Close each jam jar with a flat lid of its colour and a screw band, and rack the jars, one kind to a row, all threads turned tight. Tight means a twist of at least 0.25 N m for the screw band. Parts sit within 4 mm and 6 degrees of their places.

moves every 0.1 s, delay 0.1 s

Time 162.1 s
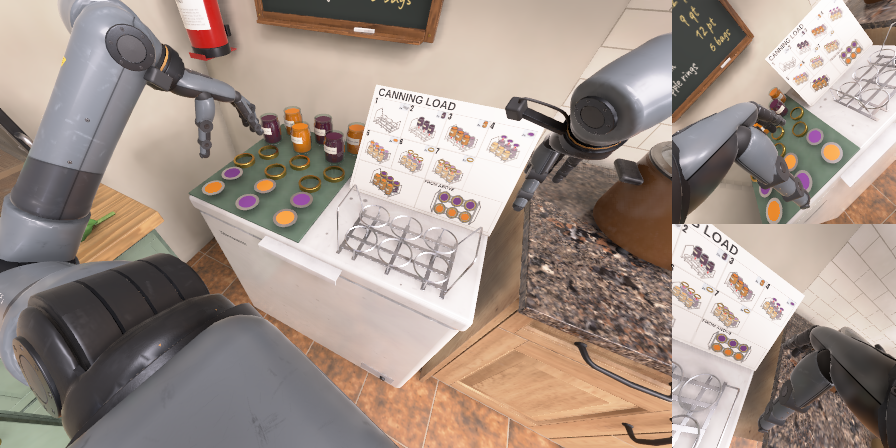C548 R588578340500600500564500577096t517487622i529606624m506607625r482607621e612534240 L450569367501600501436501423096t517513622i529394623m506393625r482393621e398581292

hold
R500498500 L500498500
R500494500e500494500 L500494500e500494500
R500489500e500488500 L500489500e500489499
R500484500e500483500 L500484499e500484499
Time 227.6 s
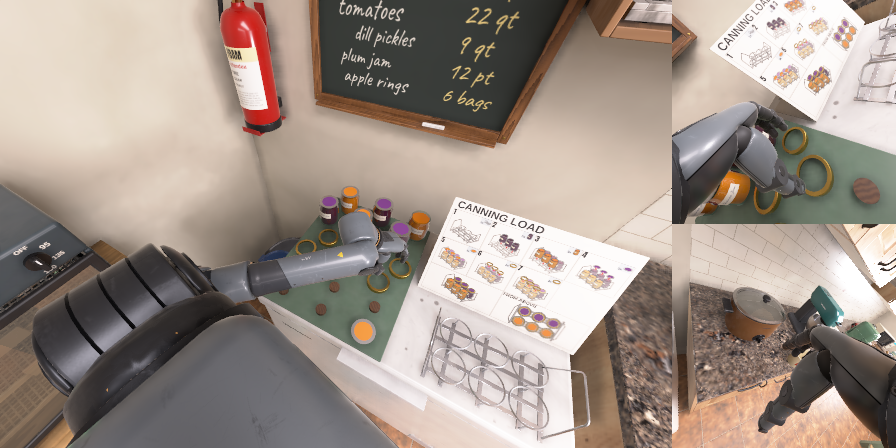C548 R659578225502600500596498527096t517487622i529606623m506607625r482607621e583524145 L537660347502600502412503453078t516500623i528406625m506406624r487460567e429613300

L477516450500506500500
L477517450500506500500
L479516454499505500500
L481514459499504500500
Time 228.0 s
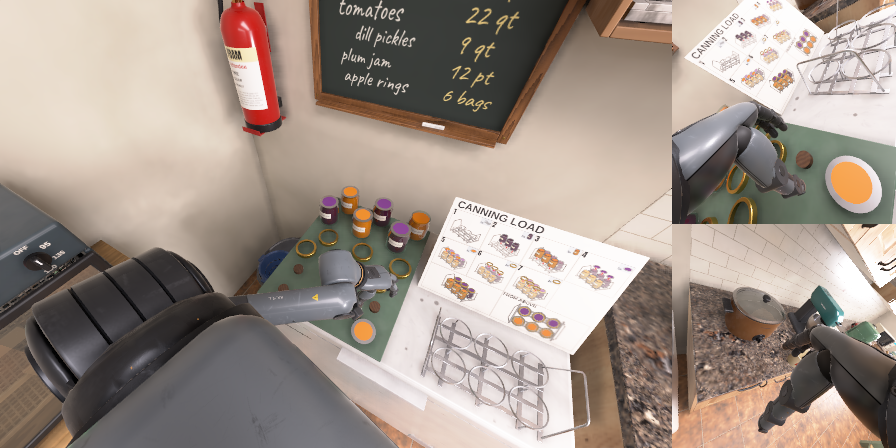C548 R659578225502600500596498527096t517487622i529606623m506607625r482607621e583524145 L527667325503600501408503461078t516500623i528406625m506406624r487460567e418611286

L486510468499503500500
L491507480500502501500
L495504490500502501500
hold
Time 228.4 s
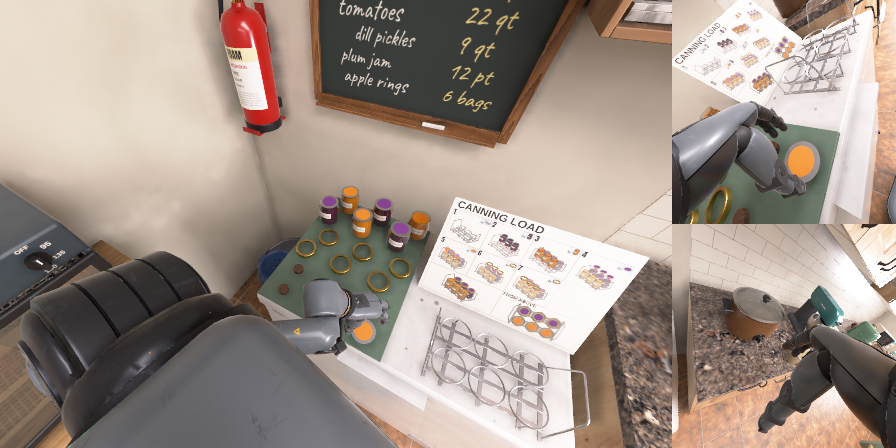C548 R659578225502600500596498527096t517487622i529606623m506607625r482607621e583524145 L522672313502600501407502464078t516500623i528406625m506406624r487460567e413608279

hold
hold
L501504500
L501510500
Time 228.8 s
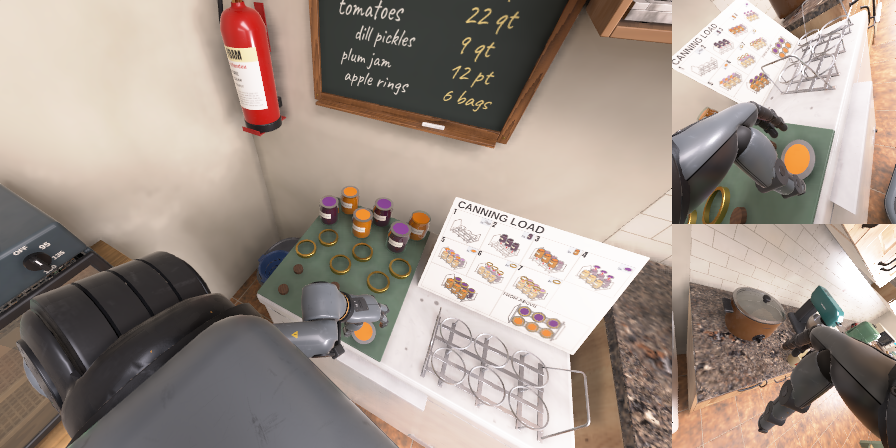C548 R659578225502600500596498527096t517487622i529606623m506607625r482607621e583524145 L521672313502600501406502465078t516500623i528406625m506406624r487460567e414609279

L501514500
L500516501
L500514501499499500500
L500510500
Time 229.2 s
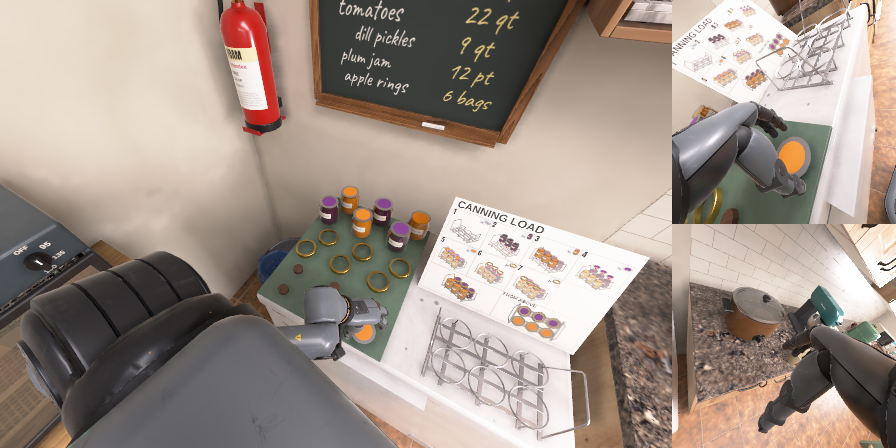C548 R659578225502600500596498527096t517487622i529606623m506607625r482607621e583524145 L522678313502600501406502465078t516500623i528406625m506406624r487460567e415610278

L500505499500500500500
hold
hold
hold
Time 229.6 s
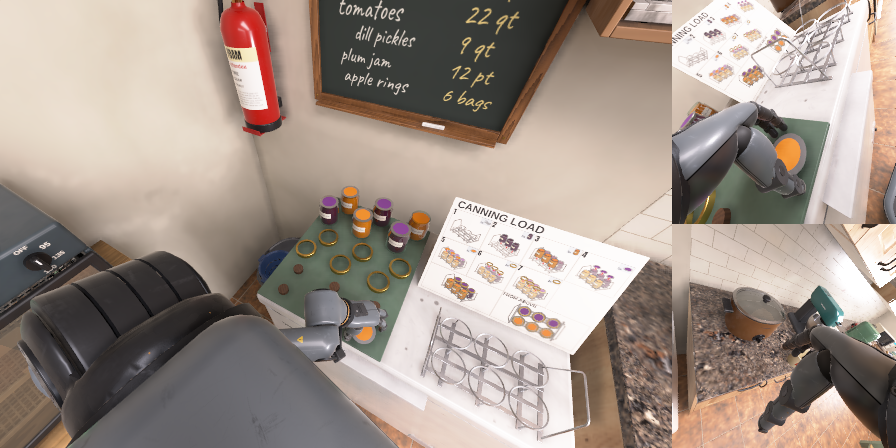C548 R659578225502600500596498527096t517487622i529606623m506607625r482607621e583524145 L522680313502600500407502465078t516500623i528406625m506406624r487460567e416611278

Lt500494500i500505500m500506500
hold
Lt500494500
Lt500494500i500505500m500505500
Lt500495500m500505500
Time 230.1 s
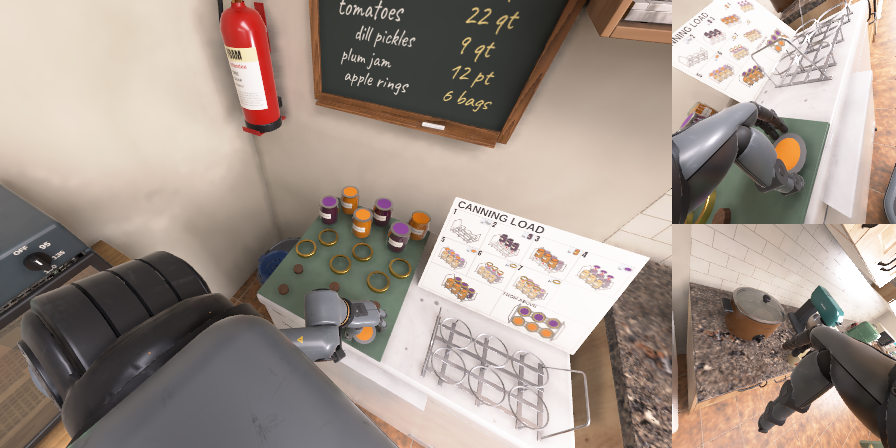C548 R659578225502600500596498527096t517487622i529606623m506607625r482607621e583524145 L522680313502600500407502465066t517494623i527411625m506412624r487460567e416611278

Lt500499500i500505500m500501500
Li500499500
Lt500497500i500499500m500501500r500500499
Lr500500498
Li500501500
hold
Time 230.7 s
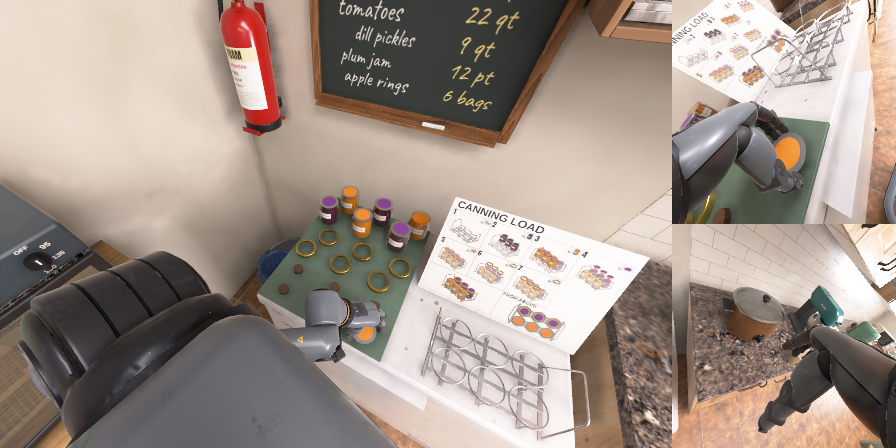C548 R659578225502600500596498527096t517487622i529606623m506607625r482607621e583524145 L522680313502600500407502465064t517493623i527413625m506413624r487460565e416611278

Lr500500499
hold
L500496500
L500489501
L502481506500499500500
L507473516500498500500
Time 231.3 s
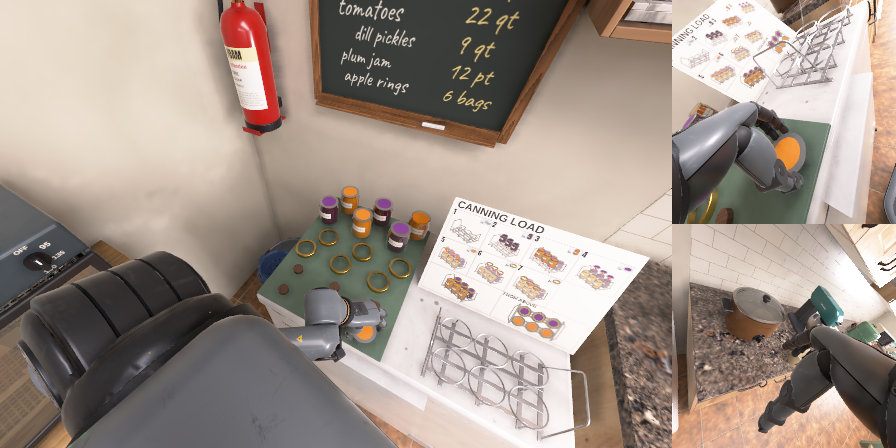C548 R659578225502600500596498527096t517487622i529606623m506607625r482607621e583524145 L522677313502600500407502464064t517493623i527413625m506413624r487460564e415610279

L514471528500497500500
L518474537500495500500
L521479542500494501500
L522482544500494501500
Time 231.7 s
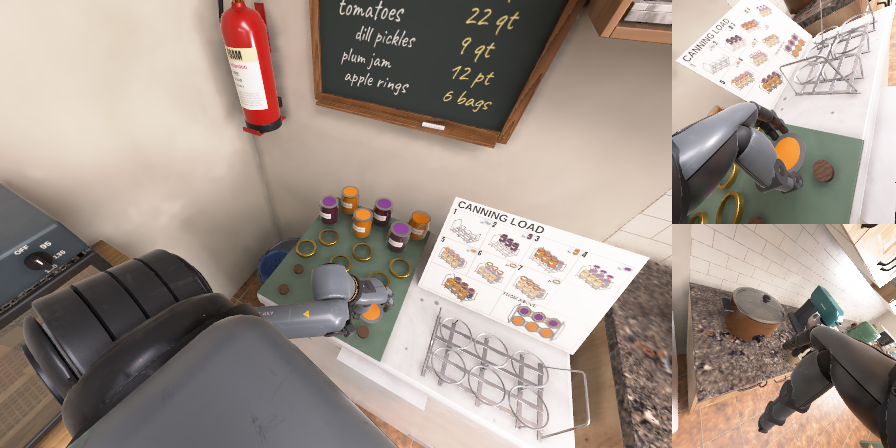C548 R659578225502600500596498527096t517487622i529606623m506607625r482607621e583524145 L528665326502600500409502459064t517493623i527413625m506413624r487460564e421612290

L522484544500494500500
L522486544500494500500
L522486545501494500500
L522486545501494500500
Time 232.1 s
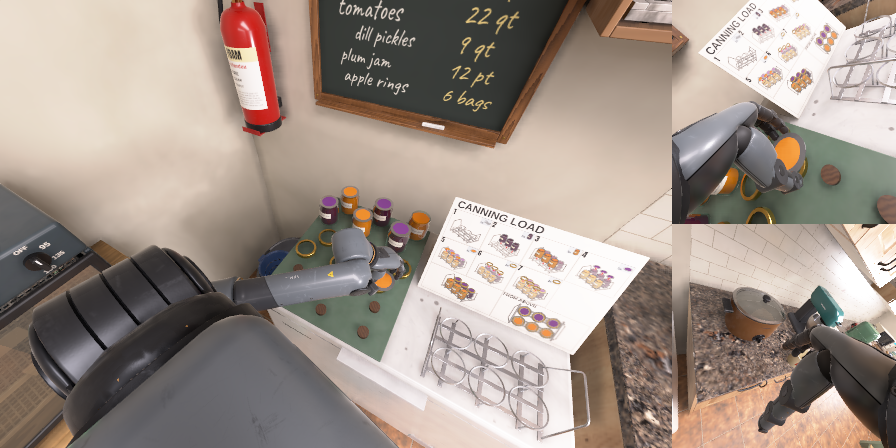C548 R659578225502600500596498527096t517487622i529606623m506607625r482607621e583524145 L538658346501600500413501451064t517493623i527413625m506413624r487460564e434614303

L522487545500494500500
L522488545500494500500
L522487545501494499500
L522487545501494499500
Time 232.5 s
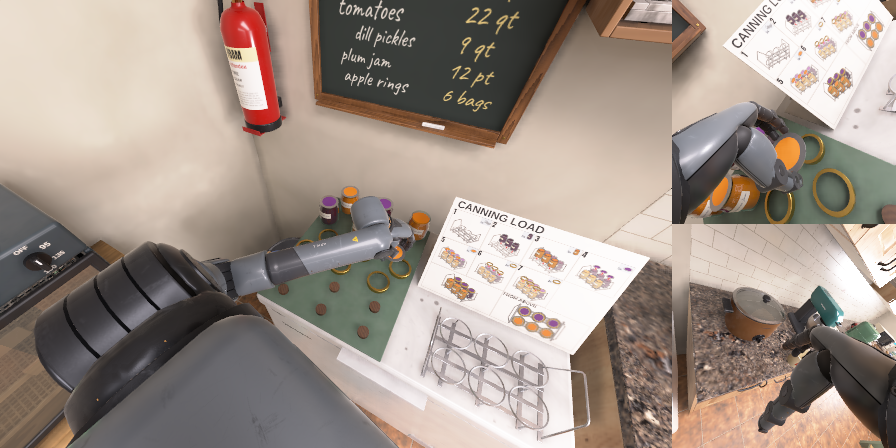C548 R659578225502600500596498527096t517487622i529606623m506607625r482607621e583524145 L547653365501600500418501443064t517493623i527413625m506413624r487460564e448613314

L522487545501493500500
L522488546501493500500
L522489545501494500500
L522490546501494500500
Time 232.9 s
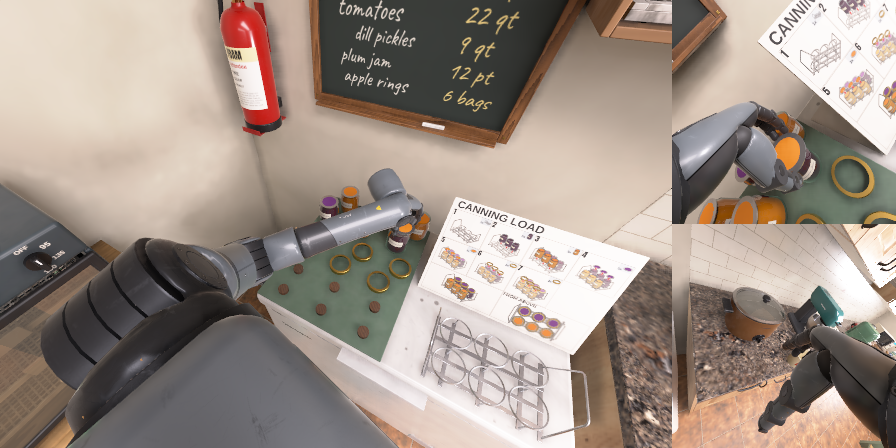C548 R659578225502600500596498527096t517487622i529606623m506607625r482607621e583524145 L557647385501600500424501435064t517493623i527413625m506413624r487460564e464607323

L521494545501494500500
L520500543501494500500
L516506533501495500500
L509512519
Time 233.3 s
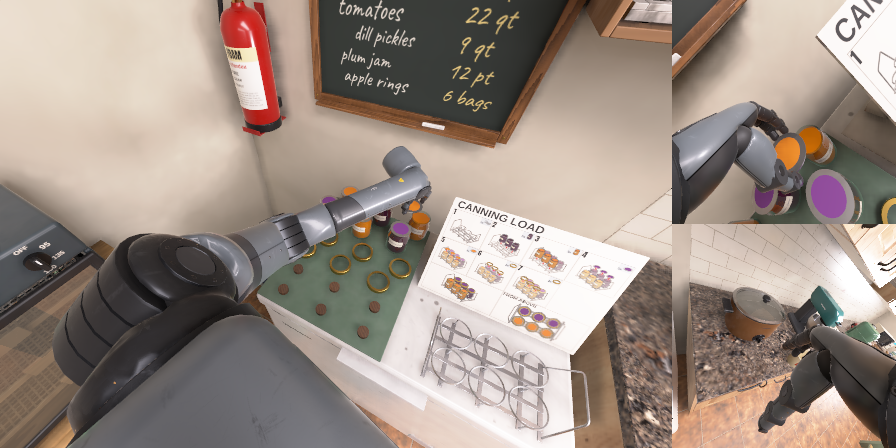C548 R659578225502600500596498527096t517487622i529606623m506607625r482607621e583524145 L566645404501600500430500429064t517493623i527413625m506413624r487460564e482598329

L503512508502499500500
L500506502
hold
hold
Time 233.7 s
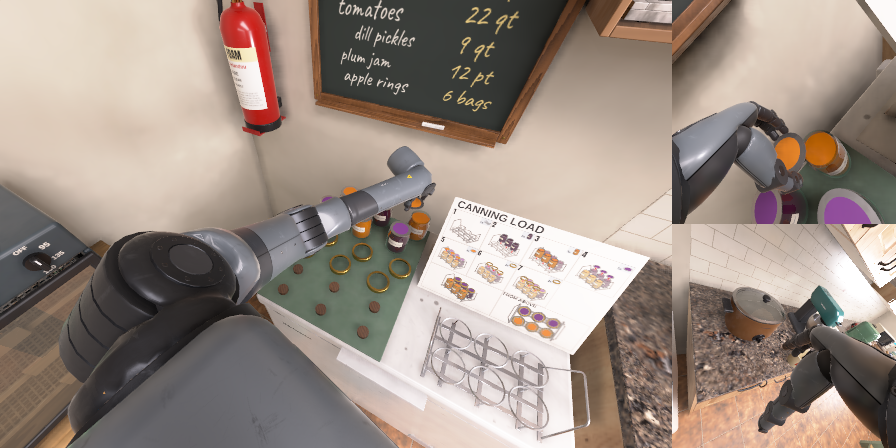C548 R659578225502600500596498527096t517487622i529606623m506607625r482607621e583524145 L568649408501600501431501428064t517493623i527413625m506413624r487460564e484597329

hold
L504504496
L509507492
L514511486
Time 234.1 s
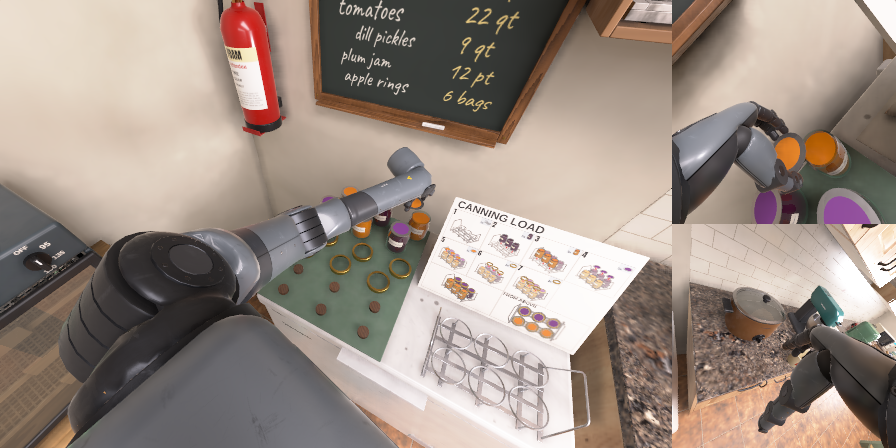C548 R659578225502600500596498527096t517487622i529606623m506607625r482607621e583524145 L569650407501600501431501428064t517493623i527413625m506413624r487460564e485598328

L516513484
L512515487
L508513492500500499500
L504511497
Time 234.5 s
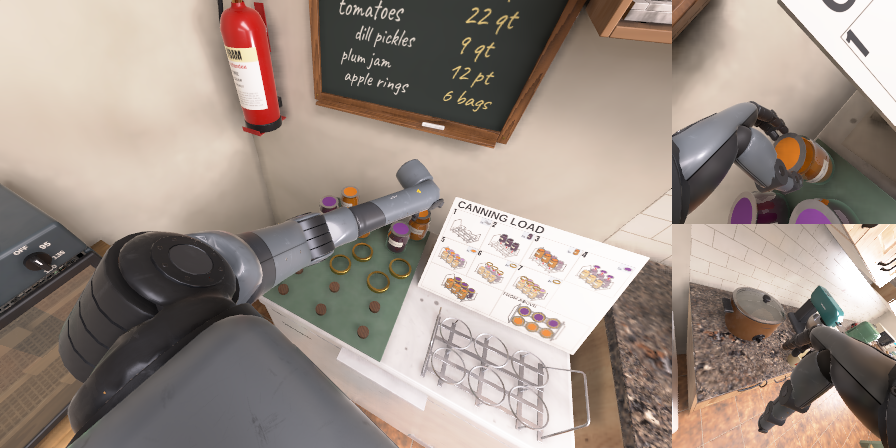C548 R659578225502600500596498527096t517487622i529606623m506607625r482607621e583524145 L574656401501600501431501428064t517493623i527413625m506413624r487460564e489600325

L500509499
L499505500
hold
hold
